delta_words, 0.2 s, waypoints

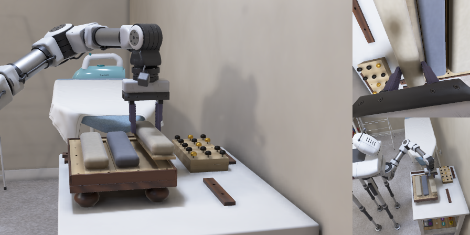R -71 263 1129, 1 100 1, -97 1 -24, 52. Base. Camera 384, 0 20 98, 100 -2 0

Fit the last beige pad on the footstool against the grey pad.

R left 5 down 1 away 2 tipleft 1 close 10
